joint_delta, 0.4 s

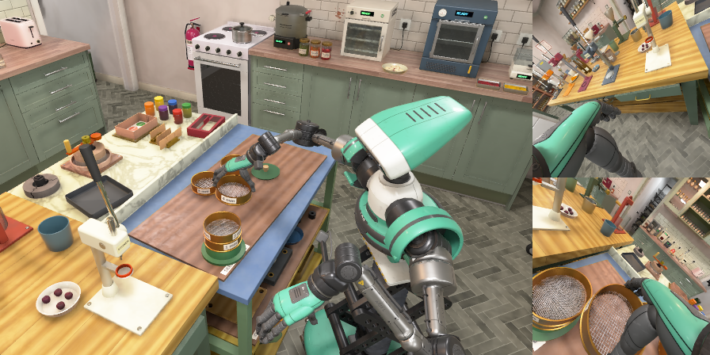R joints 83 63 -59 121 -127 94 -114, 519 -249 213, 9 -3 -100, 95 -29 9, 96, tips 15 -24 117, 21 115 119, 5 115 121, -12 111 119, -28 105 102. L joints 52 68 -2 113 71 -103 22, 460 380 295, 0 0 -100, -100 0 0, 96, tips 15 12 123, 21 -106 124, 4 -106 125, -13 -107 122, -28 -104 102. Torso joints 235. Base. Camera 607 881 1051, -15 -80 -57, -99 17 2

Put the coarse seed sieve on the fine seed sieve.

R530360468421453515499500t496513504i499489504m500490502r501492502l500500499 L499500502501501500501500 B500500500
